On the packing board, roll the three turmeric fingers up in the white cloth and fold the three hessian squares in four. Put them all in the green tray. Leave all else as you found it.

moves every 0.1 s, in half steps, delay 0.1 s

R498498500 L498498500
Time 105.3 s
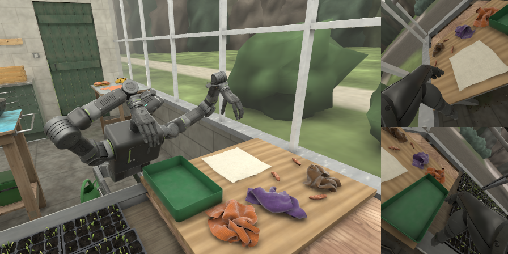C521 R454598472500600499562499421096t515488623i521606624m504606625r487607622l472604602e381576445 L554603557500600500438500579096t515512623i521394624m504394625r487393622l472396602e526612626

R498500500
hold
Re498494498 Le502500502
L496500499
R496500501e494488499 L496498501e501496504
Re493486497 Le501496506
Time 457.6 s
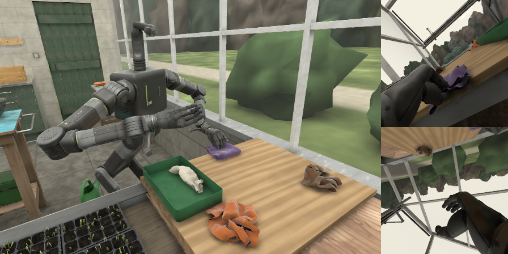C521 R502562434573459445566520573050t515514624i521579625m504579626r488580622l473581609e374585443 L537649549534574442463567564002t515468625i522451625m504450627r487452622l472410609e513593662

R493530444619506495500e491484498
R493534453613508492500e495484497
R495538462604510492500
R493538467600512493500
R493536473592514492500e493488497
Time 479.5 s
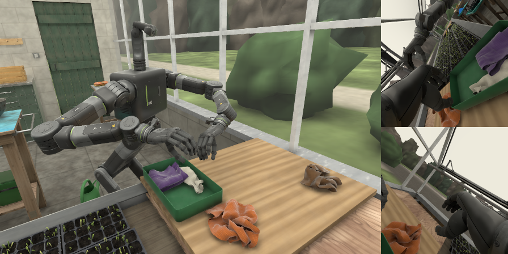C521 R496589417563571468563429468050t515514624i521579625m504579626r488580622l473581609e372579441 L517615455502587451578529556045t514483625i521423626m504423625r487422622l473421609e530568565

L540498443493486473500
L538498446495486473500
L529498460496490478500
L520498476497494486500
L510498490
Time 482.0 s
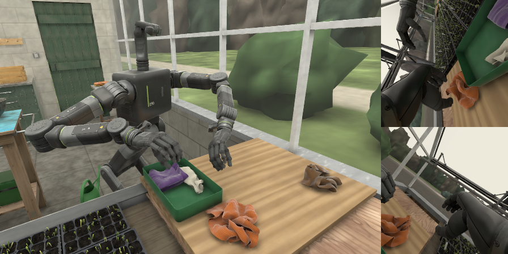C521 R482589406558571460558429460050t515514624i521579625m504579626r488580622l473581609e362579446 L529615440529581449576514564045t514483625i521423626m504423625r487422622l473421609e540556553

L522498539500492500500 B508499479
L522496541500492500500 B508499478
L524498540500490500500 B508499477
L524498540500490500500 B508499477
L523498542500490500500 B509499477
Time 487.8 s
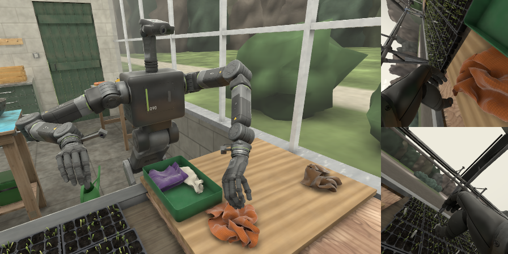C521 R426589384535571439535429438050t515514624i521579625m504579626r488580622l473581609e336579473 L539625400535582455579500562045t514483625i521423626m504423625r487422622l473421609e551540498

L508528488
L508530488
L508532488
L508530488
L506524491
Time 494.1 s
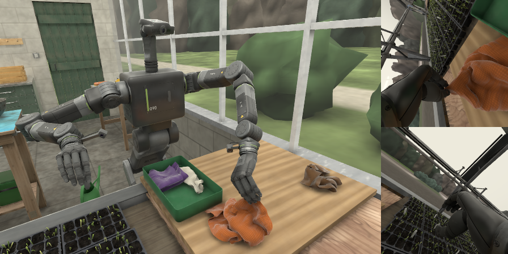C521 R426589384535571439535429438050t515514624i521579625m504579626r488580622l473581609e336579473 L546618399535582454575504566000t514461625i521448626m503450625r487453621l473451609e555537502

L522458530493490507500
L520458529493490507500
L520458529493490507500
L520460529493490507500
L517468523495492505500
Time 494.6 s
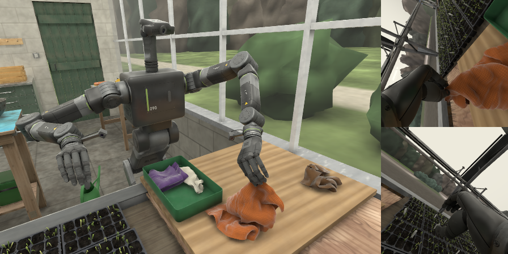C521 R426589384535571439535429438050t515514624i521579625m504579626r488580622l473581609e336579473 L551607406534581452568514572000t514461625i521448626m503450625r487453621l473451609e562529512

L511478516496496503500
L505488507
hold
hold
hold
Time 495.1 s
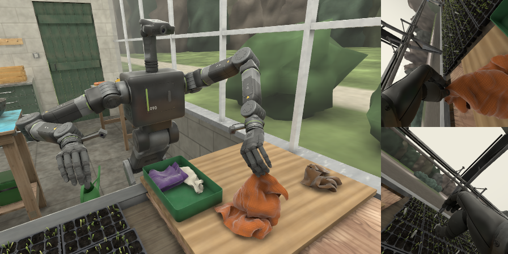C521 R426589384535571439535429438050t515514624i521579625m504579626r488580622l473581609e336579473 L553603409534581451566517573000t514461625i521448626m503450625r487453621l473451609e563527515

hold
hold
L501498504
hold
hold
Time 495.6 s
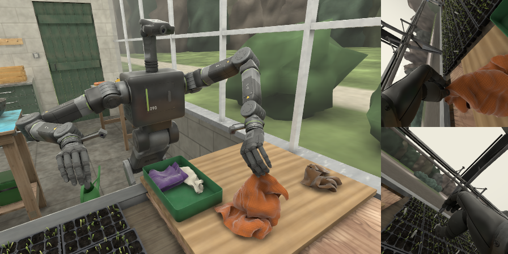C521 R426589384535571439535429438050t515514624i521579625m504579626r488580622l473581609e336579473 L553603409534581451566517573000t514461625i521448626m503450625r487453621l473451609e563527515

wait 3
L503496504498498502500
L510486508497494505500
L517474515495490505500
L527458523493486507500
L536448530492482512500
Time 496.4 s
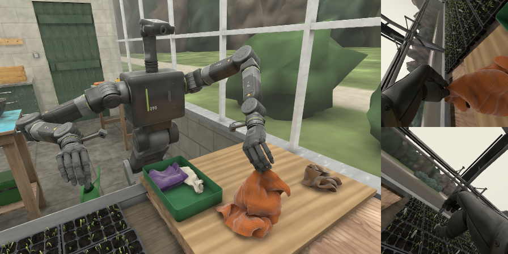C521 R426589384535571439535429438050t515514624i521579625m504579626r488580622l473581609e336579473 L557598412534580451560522577000t514461625i521448626m503450625r487453621l473451609e565524519

L539442531491480514500
L539442531491478514500e504462542
L537444532492478512500e497460539
L537442532490478512500e500464543
L539442533491478514500e507476546
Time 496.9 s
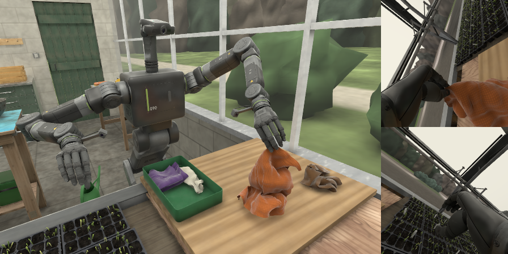C521 R426589384535571439535429438050t515514624i521579625m504579626r488580622l473581609e336579473 L567583420534580451540535585000t514461625i521448626m503450625r487453621l473451609e567515532

L537442534491478514500e510482551
L531450535488478512500e514492552
L524454538484480511500e521504555
L518458541482480510500e528516562
L514460542480478510500e535532564
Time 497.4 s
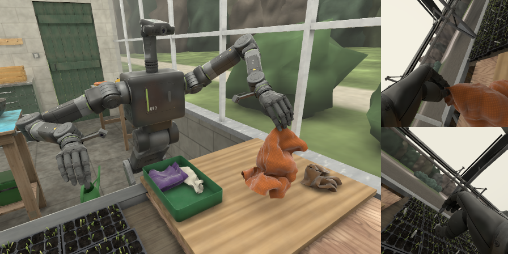C521 R426589384535571439535429438050t515514624i521579625m504579626r488580622l473581609e336579473 L574570429535577447517550585000t514461625i521448626m503450625r487453621l473451609e572514547

L512464542480478510500e536546558
L511464545480480510500e532548557
L511462545480480510500e529554553
L510464543479480508500e526556548
L512464542479478508500
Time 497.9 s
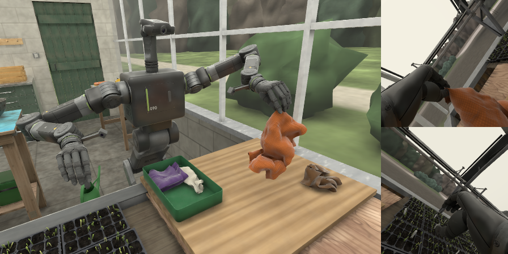C521 R426589384535571439535429439050t515514624i521579625m504579626r488580622l473581609e336579473 L577559441540569440496567574000t514461625i521447626m503450625r487453621l473451609e581528562

L512462542480478510500
L510464541480480510500
L508464541480480510500
L508474531485484507500
L506482519491490504500
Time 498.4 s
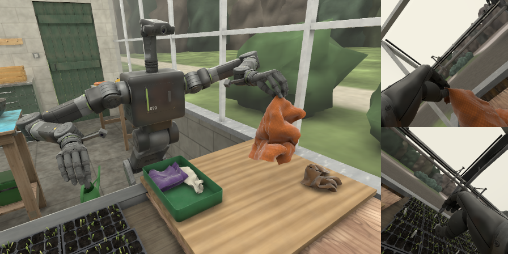C521 R426589384535571439535429439050t515514624i521579625m504579626r488580622l473581609e336579473 L580550452546561436477578558000t514461625i521447626m503450625r487453621l473451609e582533570

L504490509
L500496502498498500500
hold
hold
hold
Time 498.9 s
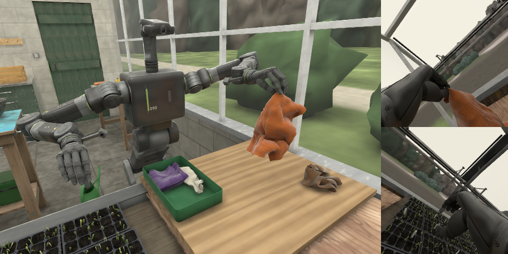C521 R426589384535571439535429439050t515514624i521579625m504579626r488580622l473581609e336579473 L580549453547560435475579556000t514460625i521447626m503450625r487453621l473451609e582533571

hold
L502500500
L502500498
hold
hold
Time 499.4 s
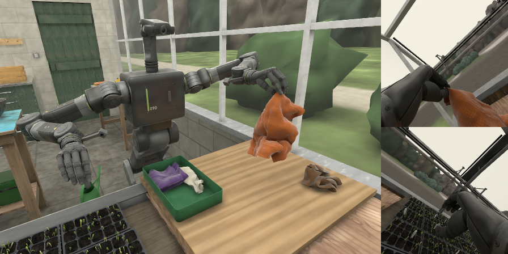C521 R426589384535571439535429439050t515514624i521579625m504579626r488580622l473581609e336579473 L580549452547560435475579556000t514460625i521447626m503450625r487453621l473451609e582533571

hold
hold
hold
hold
hold
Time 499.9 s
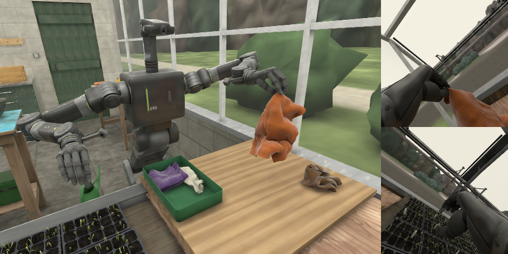C521 R426589384535571439535429439050t515514624i521579625m504579626r488580622l473581609e336579473 L580549452547560435475579556000t514460625i521447626m503450625r487453621l473451609e582533571

hold
hold
hold
hold
hold
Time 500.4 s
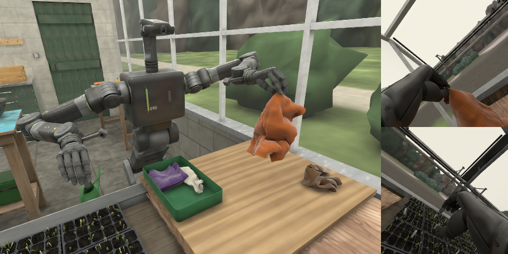C521 R426589384535571439535429439050t515514624i521579625m504579626r488580622l473581609e336579473 L580549452547560435475579556000t514460625i521447626m503450625r487453621l473451609e582533571

hold
hold
hold
hold
hold
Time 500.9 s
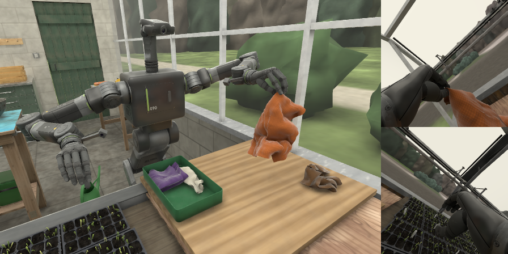C521 R426589384535571439535429439050t515514624i521579625m504579626r488580622l473581609e336579473 L580549452547560435475579556000t514460625i521447626m503450625r487453621l473451609e582533571

hold
hold
hold
hold
hold
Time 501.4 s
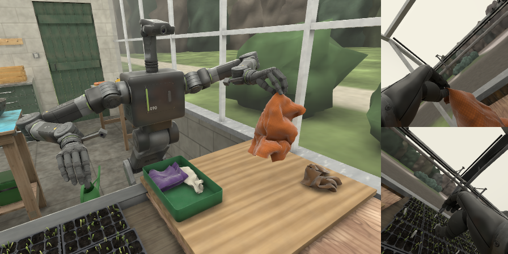C521 R426589384535571439535429439050t515514624i521579625m504579626r488580622l473581609e336579473 L580549452547560435475579556000t514460625i521447626m503450625r487453621l473451609e582533571

hold
hold
hold
hold
hold
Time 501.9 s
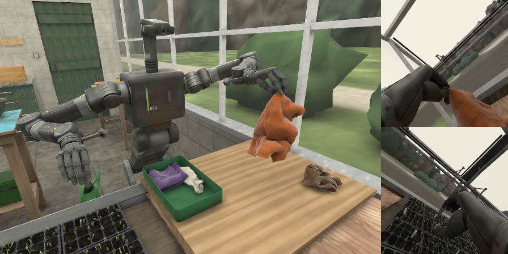C521 R426589384535571439535429439050t515514624i521579625m504579626r488580622l473581609e336579473 L580549452547560435475579556000t514460625i521447626m503450625r487453621l473451609e582533571

hold
hold
hold
hold
hold
